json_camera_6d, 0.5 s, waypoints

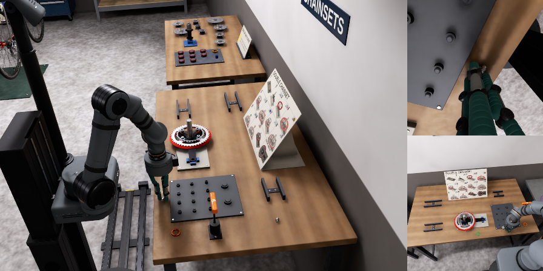R -156 236 1528, 5 82 56, -28 55 -78, 16. Base. Camera 1070, -5 -82 -57
{"arm": {"position": [-0.156, 0.236, 1.528], "rotation": [0.959, 0.118, -0.258, -0.280, 0.555, -0.784], "gripper": 0.016}, "base": [0.000, 0.000, 0.000]}

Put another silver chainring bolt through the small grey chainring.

{"arm": {"position": [-0.154, 0.184, 1.545], "rotation": [0.996, 0.003, 0.085, 0.068, 0.567, -0.821], "gripper": 0.013}, "base": [0.000, 0.001, 0.001]}
